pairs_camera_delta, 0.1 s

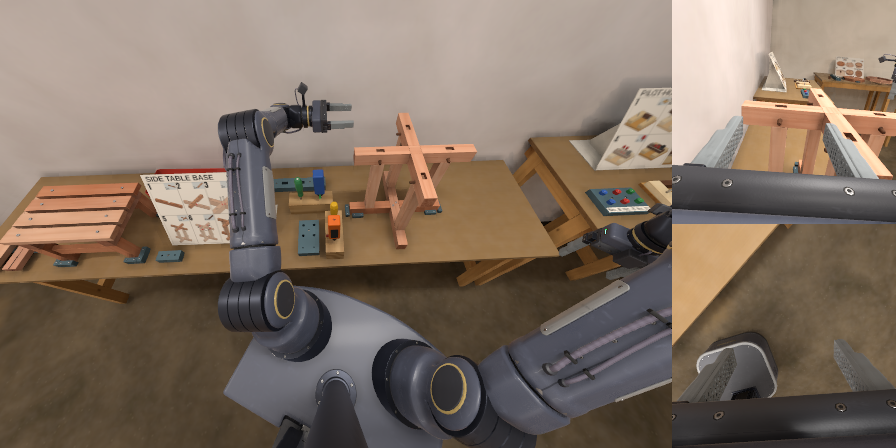R 648 99 575, 0 51 86, 81 50 -30, 98. L 43 -360 744, 100 -3 2, 4 86 -51, 80. Base. Camera 857, 0 -51 -86

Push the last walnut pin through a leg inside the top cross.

done
